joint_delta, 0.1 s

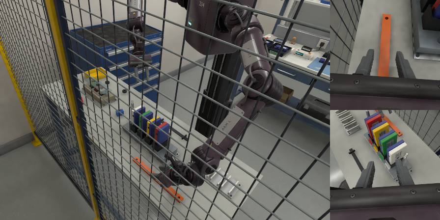R joints 93 51 -124 123 -16 2 -113, 379 2 1097, 7 74 -67, 100 -9 0, 40. L joints 43 67 -99 64 -7 46 -141, 431 392 890, 31 -68 -66, -91 -42 0, 42. Torso joints 928. Base. Camera 666 883 1651, -34 -71 -62, -92 37 9

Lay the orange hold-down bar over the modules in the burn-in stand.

L487483503477511504502500 B500500500
